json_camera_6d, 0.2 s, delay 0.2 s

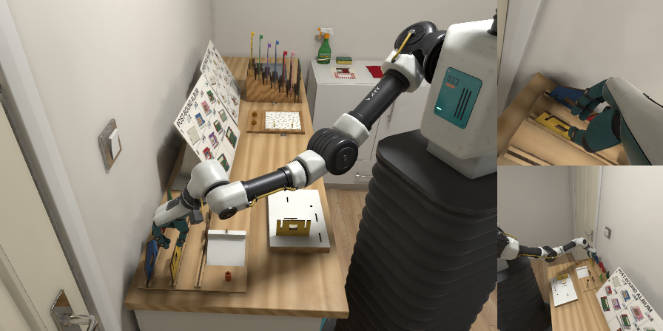R -192 195 939, 0 82 57, -100 -3 3, 16, tips 15 31 124, 24 62 125, 6 63 125, -10 40 66, -21 40 59. Base. Camera 810, 0 -82 -57
{"arm": {"position": [-0.192, 0.195, 0.939], "rotation": [-0.040, 0.571, -0.820, -0.999, -0.026, 0.031], "gripper": 0.016, "thumb": [0.015, 0.031, 0.124], "index": [0.024, 0.062, 0.125], "middle": [0.006, 0.063, 0.125], "ring": [-0.010, 0.040, 0.066], "little": [-0.021, 0.040, 0.059]}, "base": [0.000, 0.000, 0.000]}

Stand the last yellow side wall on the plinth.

{"arm": {"position": [-0.193, 0.212, 0.951], "rotation": [-0.041, 0.571, -0.820, -0.999, -0.026, 0.031], "gripper": 0.018, "thumb": [0.015, 0.031, 0.124], "index": [0.024, 0.063, 0.125], "middle": [0.006, 0.063, 0.125], "ring": [-0.010, 0.040, 0.065], "little": [-0.022, 0.040, 0.059]}, "base": [0.000, 0.000, 0.000]}
